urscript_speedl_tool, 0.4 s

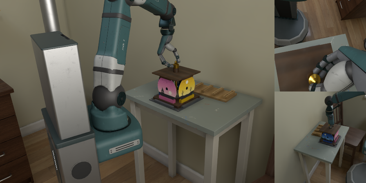R 153 375 1197, 58 80 -17, -77 60 21, 22, tips 15 27 124, 25 62 125, 6 65 125. Base. Camera 565, -2 39 92, 100 6 0

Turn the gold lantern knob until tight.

speedl(in_tool([-0.011, -0.003, 0.004, 0.00, 1.19, 1.58]), a=5)
rq_move(237)
set_thumb([0.000, 0.000, 0.000])
set_index([0.000, 0.000, 0.000])
set_middle([0.000, 0.000, 0.000])
set_base([0.000, 0.000, 0.000])
